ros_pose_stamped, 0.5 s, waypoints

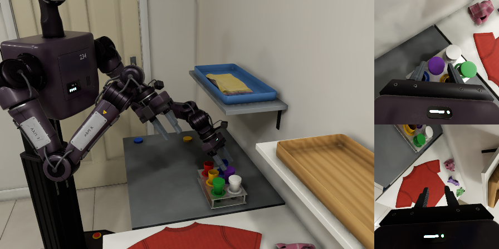R 539 -75 367, 59 2 -81, 81 3 59, 40. L 649 196 124, 61 -6 -79, -11 -99 0, 57. Base. Camera 917 -860 797, -35 84 -42, 92 38 -1
right_pose: {position: {x: 0.5391, y: -0.0747, z: 0.3670}, orientation: {x: 0.660, y: 0.684, z: 0.224, w: 0.216}}
right_gripper: {position: 0.0404}
left_pose: {position: {x: 0.6492, y: 0.1961, z: 0.1242}, orientation: {x: 0.944, y: -0.050, z: 0.326, w: 0.017}}
left_gripper: {position: 0.0567}
base: {forward: 0.0000, left: 0.0000, turn_left: 0.000}

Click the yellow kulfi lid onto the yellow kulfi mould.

right_pose: {position: {x: 0.5392, y: -0.0747, z: 0.3669}, orientation: {x: 0.661, y: 0.683, z: 0.224, w: 0.216}}
left_pose: {position: {x: 0.6423, y: 0.1968, z: 0.1408}, orientation: {x: 0.944, y: -0.050, z: 0.326, w: 0.017}}
